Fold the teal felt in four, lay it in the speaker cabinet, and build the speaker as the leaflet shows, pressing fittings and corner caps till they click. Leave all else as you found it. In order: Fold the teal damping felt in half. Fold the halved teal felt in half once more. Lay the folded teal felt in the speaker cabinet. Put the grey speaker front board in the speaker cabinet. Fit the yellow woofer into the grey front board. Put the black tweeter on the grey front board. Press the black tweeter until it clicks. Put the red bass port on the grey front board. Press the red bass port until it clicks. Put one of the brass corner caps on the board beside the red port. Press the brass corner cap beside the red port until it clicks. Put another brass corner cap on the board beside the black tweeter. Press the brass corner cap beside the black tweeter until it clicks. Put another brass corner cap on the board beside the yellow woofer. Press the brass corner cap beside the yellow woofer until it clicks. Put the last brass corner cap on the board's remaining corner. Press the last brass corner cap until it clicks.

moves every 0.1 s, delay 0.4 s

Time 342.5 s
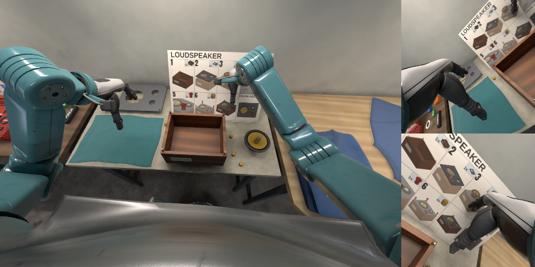C559 R531604358500600500508500600096t515488623i521606624m504606625e572587283 L443586322500600500492500400096t515512623i521394624m504394625e398590271

hold
R501497496e505499500 L498501507e496496501
R501493489e512497500 L496503519e490490503
R502489481e514497498 L494504530e484482506
R503486476e512501496 L492505538e487481509
R503486476 L492505537
R502489481 L493505531
R502494489 L496503520
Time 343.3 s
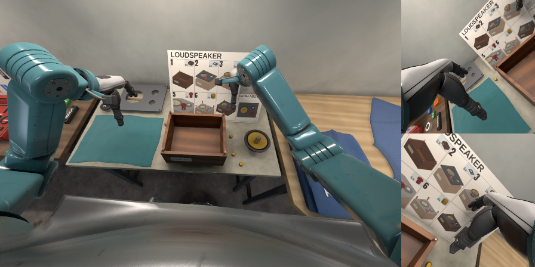C559 R531602353500600500508500600096t515488623i521606624m504606625e576586282 L441587329500600500492500400096t515512623i521394624m504394625e394585273

R501498495 L498501508
R500499499
hold
hold
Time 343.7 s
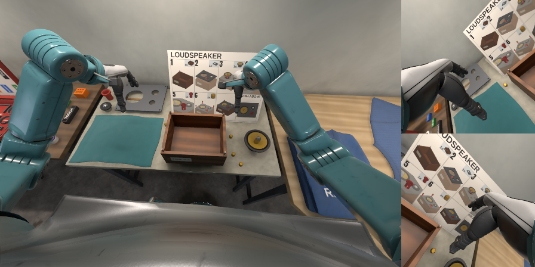C559 R533597345500600501508499600096t515488623i521606624m504606625e578587280 L439589342500600499492499400096t515512623i521394624m504394625e394582276

hold
hold
L500499500
Re500502503 Le500502503
R500499500e500505505 Le500504506
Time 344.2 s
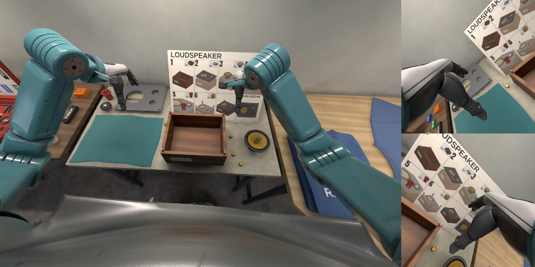C559 R533597345500600500508500600096t515488623i521606624m504606625e578587281 L438589343500600500492500400096t515512623i521394624m504394625e394582276

R500499500e499507507 Le500506507
Re498507508 Le501507509
Re498509509 L500499500e501509510
Re498510511 Le501510513
R500499500e497511513 L500499500e501511514
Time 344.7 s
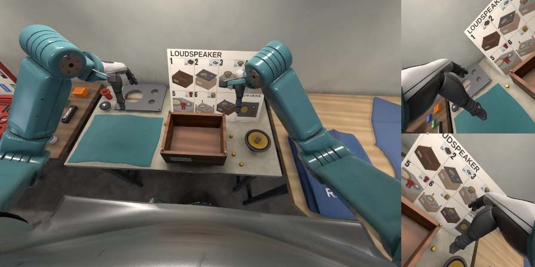C559 R533594344500600500508500600096t515488623i521606624m504606625e578586281 L438586342500600500492500400096t515512623i521394624m504394625e394581277

R500499500e497512514 Le502511516
Re504506517 Le502511517
Re517494521 Le502511518
Re525486522 Le500508517
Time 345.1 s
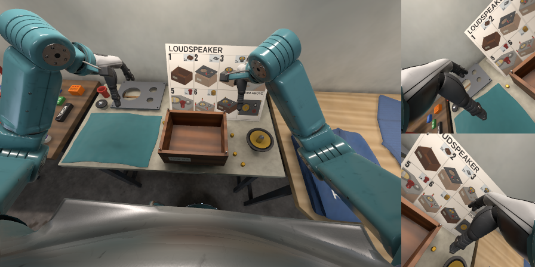C559 R532587342500600500508500600096t515488623i521606624m504606625e577584283 L438580339500600500492500400096t515512623i521394624m504394625e394579280

Re524484520 Le493502515
Re520485518 L500499500e488496513
Re516488516 Le486494511
Re512490515 L500500500e487494510
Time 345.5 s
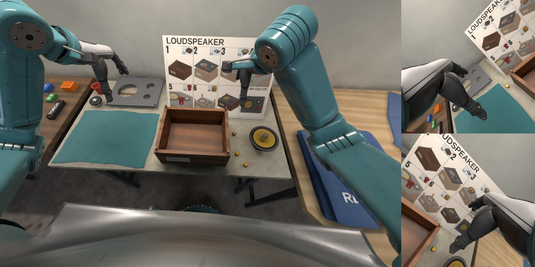C559 R532578338500600500508500600096t515488623i521606624m504606625e582574288 L438570335500600500492500400096t515512623i521394624m504394625e394574283

Re510492514 Le489496510
R500500500e508494513 Le492498510
Re506496512 Le494499510
Re504497510 L500500500e495499509
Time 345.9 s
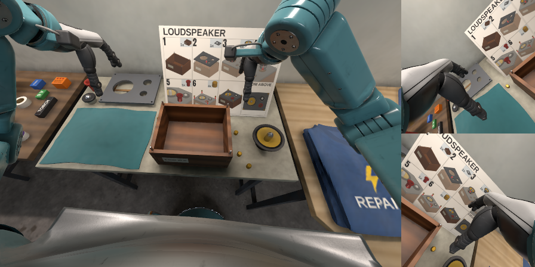C559 R532570334500600500508500600096t515488623i521606624m504606625e588561290 L438562332500600500492500400096t515512623i521394624m504394625e390565284

Re504498508 Le496499507
R500501500e503498506 L500501500e496499505
Re502499504 Le497500503
hold
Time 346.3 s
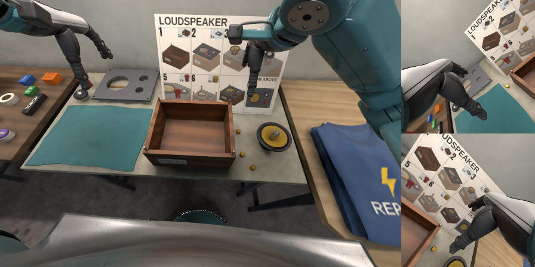C559 R531561330500600500508500600096t515488623i521606624m504606625e591550291 L437554328500600500492500400096t515512623i521394624m504394625e386555284

hold
hold
hold
R500501501
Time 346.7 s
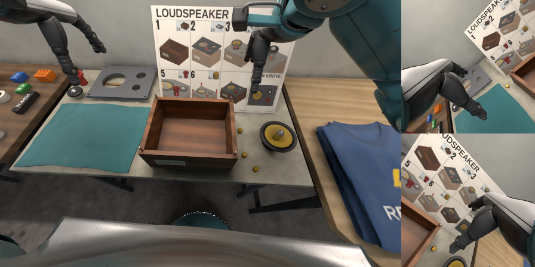C559 R531556327500600500508500600096t515488623i521606624m504606625e592544291 L437549325500600500492500400096t515512623i521394624m504394625e384549284

B497507504
B492520511
B486534518
B482544524
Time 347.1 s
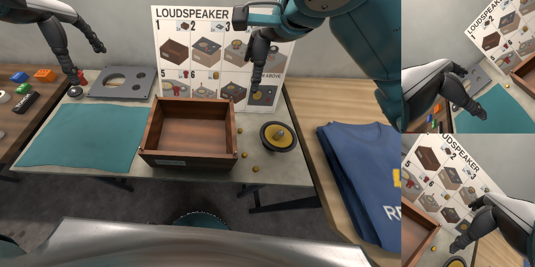C559 R531556328500600500508500600096t515488623i521606624m504606625e592544292 L437549325500600500492500400096t515512623i521394624m504394625e384549284

B480549526
B480549526
B482544524
B486534518
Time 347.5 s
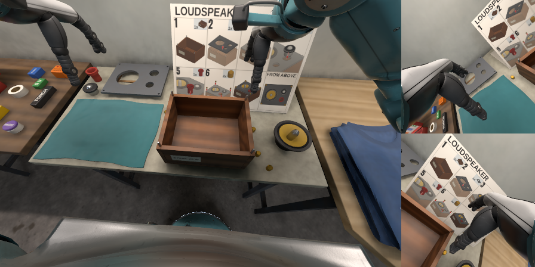C559 R531556328500600500508500600096t515488623i521606624m504606625e592544292 L437549325500600500492500400096t515512623i521394624m504394625e384549284

B492520511
hold
hold
hold
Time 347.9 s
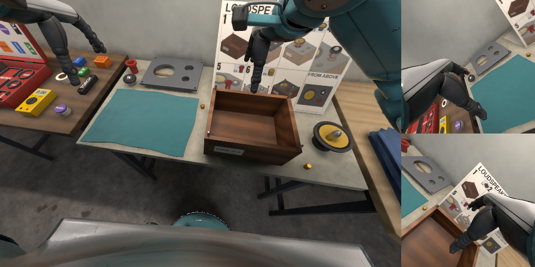C559 R531556328500600500508500600096t515488623i521606624m504606625e593544292 L437549325500600500492500400096t515512623i521394624m504394625e385549284

hold
hold
hold
hold
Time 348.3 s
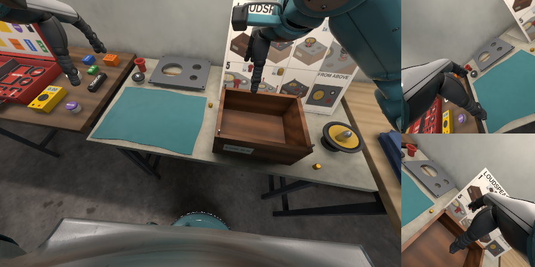C559 R531557328500600500508500600096t515488623i521606624m504606625e591544292 L437549325500600500492500400096t515512623i521394624m504394625e384549284

R489504499500501500500t500504501i500496501m500496500e495496503 L497508502t500496501i500504501m500504500e492499491
R477510498t500510501i500490501m500490500e488491506 L494516505500501500500t500490501i500510501m500510500e484498482
R465516498500502500500t500511501i500488501m500488500e480485510 L490526508500502500500t500489501i500512501m500512500e479497473
R457519498500503500500t500512500i500488500m500488500e473480511 L488532509500502500500t500488500i500512500m500512500e479500471
R452521497500504500500t500512500i500489500m500488500e466477512 L486537511500502500500t500488500i500511500m500512500
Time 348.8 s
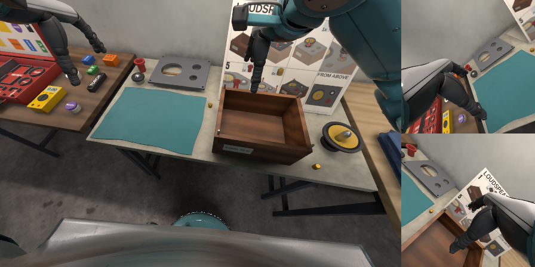C559 R531557328500600500508500600096t515488623i521606624m504606625e591543292 L437549325500600500492500400096t515512623i521394624m504394625e383549282

R451522496500504500500t500512500i500489500m500488500e462476510 L485540512500503500500t500488500i500511500m500512500
R452525497500504501500t500513500i500489500m500488500e459478507 L484541512501503499500t500487500i500511500m500512500e489508474
R456527497500503501500t500511500i500489500m500489500e459483505 L484540512501503499500t500494500i500507500
R466533498500502500500t500512499i500493499m500497499e467497503 L485540512500503500500t500488499i500507499m500503499
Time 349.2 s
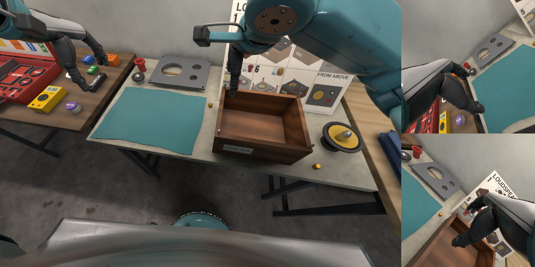C559 R515564327500600500512500599075t515501624i521591626m504593625e580536297 L433561329500600500489500401075t515499624i521409626m504407625e375550271

R478538499500501500500t500499500i500499500m500499500e478512502 L486540512500503500500t500501500i500502500m500502500
R489541499501501501500t500501500i500499500m500497500e489521501 L487537511501502500500t500497500i500503500m500504500
R496541499t501513497i500489498m500493499e496523501 L489533508501502500500t501488498i500509499m500506499
R500534500t500501500i500498500m500499500 L493526505t502469492i499521495m500511497
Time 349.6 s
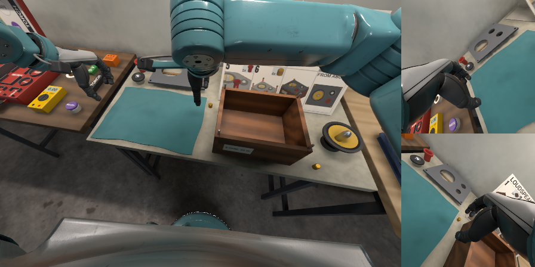C559 R497573326500600500517500599050t515514624i521579626m504580625e566529299 L427576333500600500485500401051t515487624i521420626m504420625e372552264

R501526500t500507500i500496500m500498500 L497519502t500498500i500502500m500501500
R500514500t499493501i500506501m500501501 L499510500t499510502i500493501
L500503500
Lm500498501
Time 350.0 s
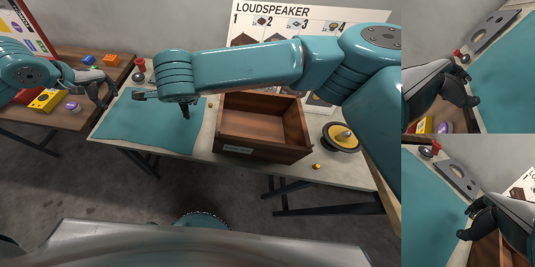C559 R491590325500600500519500598040t515520624i521574625m504576625e560536300 L422592338500600500482500402042t515481624i521425625m504424625e370554259

Ri500501500
hold
hold
R500504500 L500504500
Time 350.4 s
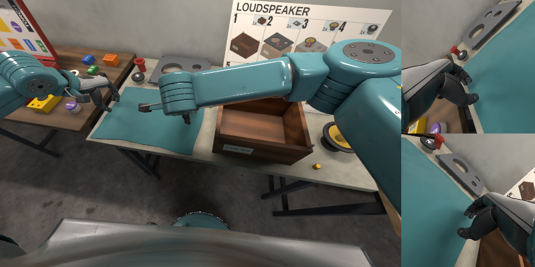C559 R491597325500600500519500598039t515520624i521574625m504575625e559540299 L421597338500600500481500402037t515479624i521427625m504425625e370555258

R500511500 L500512500
R500514500 L500514500
R500509500 L500509500
R500504499 L500504500
R500503499 L501503500
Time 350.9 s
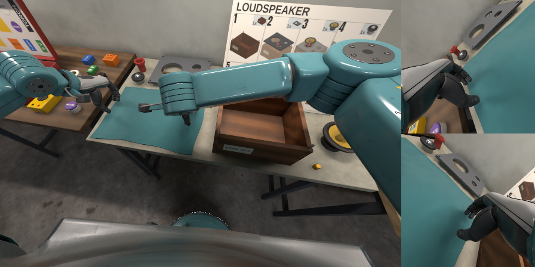C559 R491598325500600500519500598042t515518624i521575625m504575625e559541299 L421598338500600500481500402041t515482624i521425625m504425625e370555258

R500503500 L501503500
hold
hold
hold
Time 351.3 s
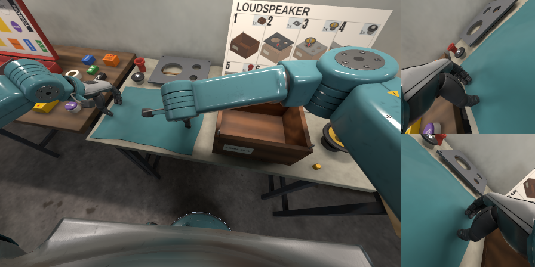C559 R491602325500600500519500598042t515518624i521575625m504575625e559543299 L421602338500600500481500402041t515482624i521425625m504425625e370556257

R500502500 L500501500
R500504500m500501500 L500503500
R500505500
Rt501500501 L500503500
Li500499501
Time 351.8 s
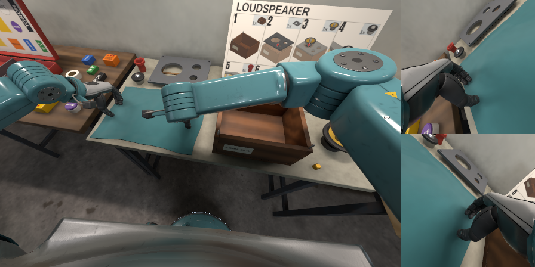C559 R491602325500600500519500598042t515518624i521575625m504575625e559543299 L421602338500600500481500402041t515482624i521425625m504425625e370557257

hold
Rt501500500 Lt501500500
Rt501500500 Li501499500
hold
Rt501505500i500496500m500496500 Lt500495500i500506500m500505500
R500503500 Li500505500
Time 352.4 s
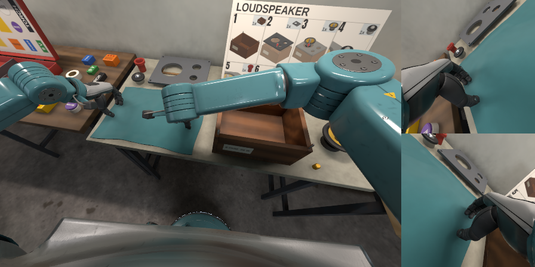C559 R491603325500600501519499598042t515518624i521575625m504575625e559544299 L421602339500600501481501402041t515482624i521425626m504425625e370557258

Ri500496500m500495500 L500503500i500506500m500505500
Rt500505500i500496500m500496500 Lt500496500i500506500m500505500
Rt500505500i500496500m500496500 Lt500496500i500506500m500505500
Rt500505500i500496500m500496500 L499504500t500496500i500506500m500505500
Rt500505500i500496500m500496500 Lt500495500i500507500m500505500
Rt500505499i500496500m500496500 Lt500495500i500506500m500504500
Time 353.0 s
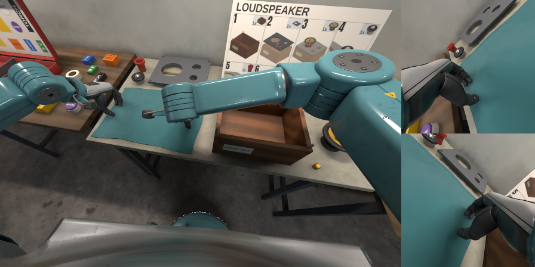C559 R491602325500600500519500598036t515521625i521572625m504572625e559544299 L421602339500600501481501402034t515478624i521429626m504429625e370557258

Rt500506499i500496500m500496500 Lt500495500i500507500m500504501
Rt500505500i500495500m500496500 L500503500t500494500i500507500m500504501
Ri500495500m500496500 Lt500494500i500507499m500505500
Rt500503500i500495500m500496500 Lt500494500i500508499m500506500
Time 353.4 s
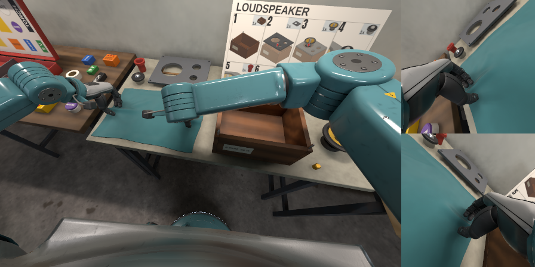C559 R491602325500600500519500598026t515525625i521567625m504566625e559544299 L421602339500600501481501402023t515475625i521437626m504436625e370557258

Rt500505500i500495500m500496500 Lt500494500i500507499m500505500
Rt500505500i500495500m500496501 Lt500494500m500505500
Rt500505500i500495500m500496501 L499504500t500493500i500506499m500505500
Rt500505500i500495500m500496500 Lt501497499m500506500
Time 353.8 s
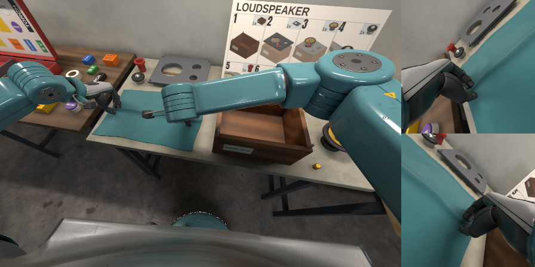C559 R491602325500600501519499598017t515530625i521562625m504562625e559544299 L421602339500600501481501402011t515469625i521445626m504441625e370557258

Rt500506500i500494500m500495500 Lm500506500
Rt500506500i500494500m500495500 L499504500i499502499m500507499
Rt500503499i500493499m500495500 Lt501489498i499504499m500502499
R501503500i500493498m500494499 Lt501483495i499508497m500502497
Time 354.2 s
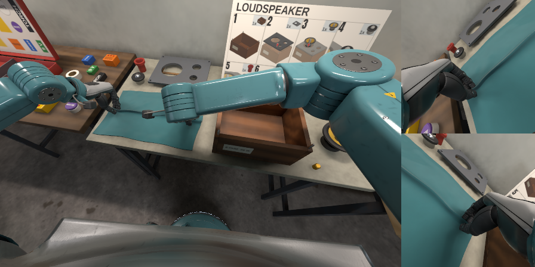C559 R491602325500600501519499598008t515534625i521557626m504557626e559544299 L421602339500600501481501402004t515467626i522449626m504446626e370557258

Rm500494499 Lt502477493i498512495m500504496
Rt500508498m500498499
R500503500t501515496i499492497m500498498 L500503500
Rt502521494i498488496m500496497
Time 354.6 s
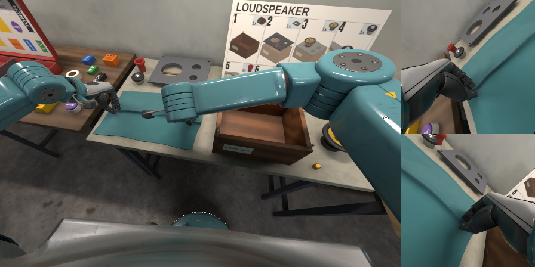C559 R491602325500600501519499598004t515535626i521553626m504553626e559544299 L421602339500600501481501402003t515468625i521449626m504450626e370557258

Rt502521493i498487495 Lt503479493
hold
Rt502521493m501494497
hold
hold
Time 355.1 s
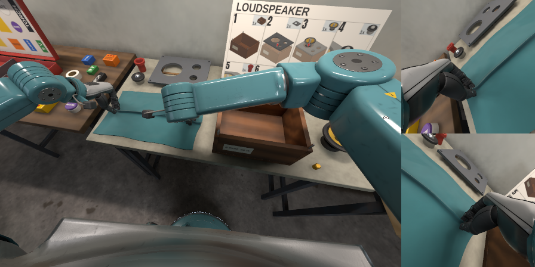C559 R491602325500600501519499598001t515535625i521551626m504552626e559544299 L421602338500600500481500402001t514466625i520449626m504449625e370557258

R501493500 L499493500
R500481499 L499481500
R499471496 L499470497
R499467492 L498466492
R498464486e498478500 L496464486
R497464481e496470499 L496464481
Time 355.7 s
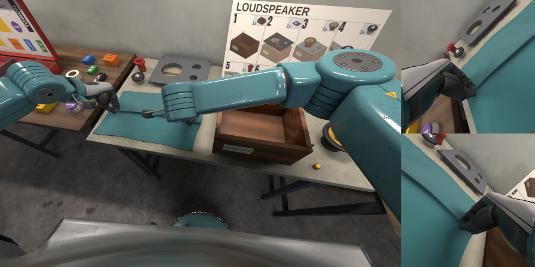C559 R491601325500600500519500598001t515535625i521550626m504552626e559543299 L421601338500600500481500402001t514465625i520449626m504449625e370556257

R496463479e495463498 L496463479
R496465479e493457495 L496465479
R497472483e495462494 L497472483
R497479487e496471494 L497479487
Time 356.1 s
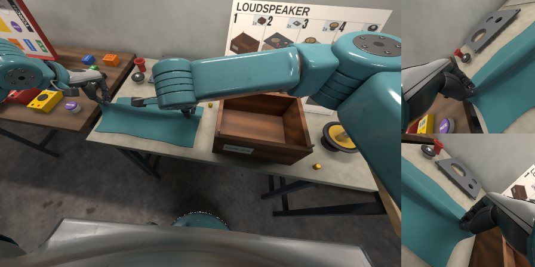C559 R490586321500600501519500598001t515535625i521550626m504552626e559533299 L420586334500600500482500402001t514465625i520449626m504449625e367547254

R499489494e499483496 L498489494
L499496498
hold
R500501500
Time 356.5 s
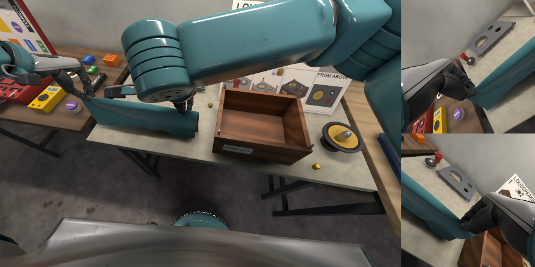C559 R489573313500600501519499598001t515535625i521550626m504552626e556517297 L419572326500600500482500402001t514465625i520449626m504449625e365537249

hold
hold
R502506508 L501506508
R503512515 L503512516
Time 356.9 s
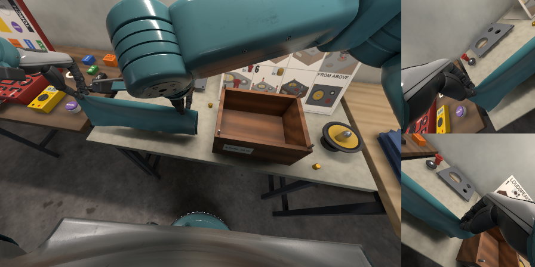C559 R489571312500600500519500598001t515535625i521550626m504552626e556515297 L418571325500600500481500402001t514465625i520449626m504449625e365535248

R504516521499500500500 L504516521499500500500
R504517522498500500500 L503518521498500501500
R505521522496500501500 L504520522496500501500
R504523522494500502500 L504523523494500502500
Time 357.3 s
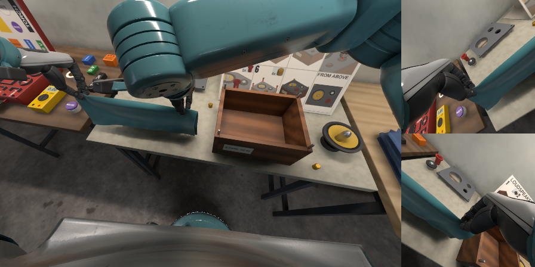C559 R489572314500600500519500598001t515535625i521550626m504552626e557517298 L419572327500600500481500402001t514465625i520449626m504449625e366541252

R505524523493500502500 L505524523493500502500
R505524523493500501500 L504524522494500502500
R504524522493500501500e503514501 L504524522494500502500
R504524522493500502500e501513501 L504524522493500501500
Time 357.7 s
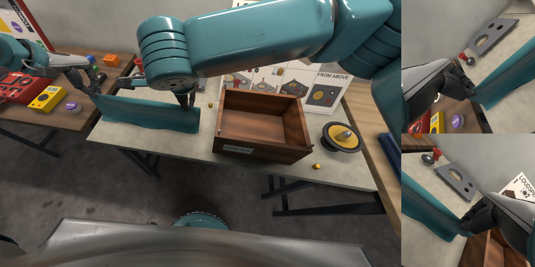C559 R491580323499600496519504598001t515535625i521550626m504552626e560523299 L420580336500600495481495402001t514465625i520449626m504449625e372554263

R504525522493500502500 L504524522493500501500
R504524522494500501500 L504523522494500502500
R503520519495499501500 L503520519495500502500
R503516514496499501500 L502516514496500501500
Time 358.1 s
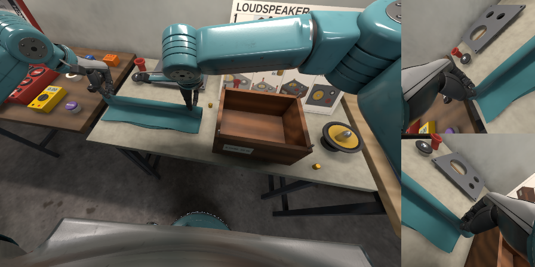C559 R492589331498599486519514597001t515535625i521550626m504551625e560529299 L422589344497599486481486403001t514465625i520449626m504449625e378560271

R502509508498500501500 L502509508
hold
R500500500
R500501500500500500500
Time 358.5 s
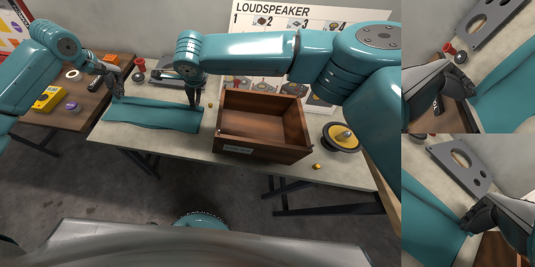C559 R494599340496597477518524595001t515535625i521550626m504551625e559535300 L424599353496597476482476405001t514465625i520449626m504449625e386564280

R500501500
hold
Rm500495497 Lt503480493i500512495m501504498
R500499500t501512496i500496498m500502499 L499500500t502488496i501504498m501497500
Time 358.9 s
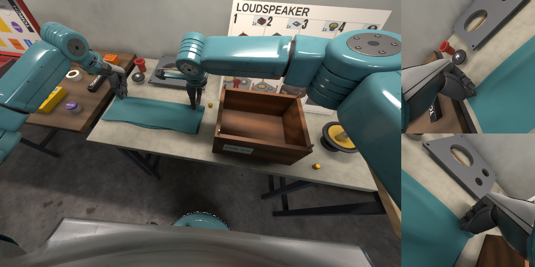C559 R494601342495597475518526595001t515535625i521550626m504551625e559537300 L424601355495597475482474405001t514465625i520449626m504449625e389565282

Rt501496499i501513501m500514500 L499499500t501504499i501487501m500485501
R500499500t500485499i500522501m500517499 Lt501515499i501475501m500477500
R500498500t500482499i500525499m500520500 L500499500t500519499i500476499m500478500
L500498500t500515500i500485499m500487500
R500499500t500494500i500507499 Lt500506500i500496499m500496500
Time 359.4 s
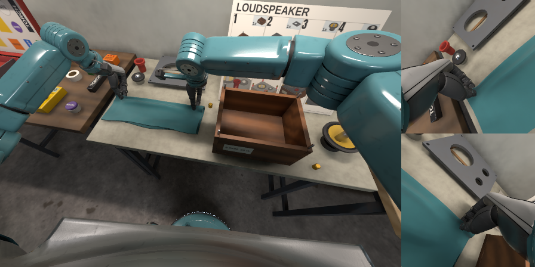C559 R494601342495597475518526595002t515534625i521550626m504553625e559537300 L424601355495597475482475405002t515465625i521448626m504447625e388565282

R500499500
R500498501 L501498501
R501495504 L502495504
R501492508 L502492508
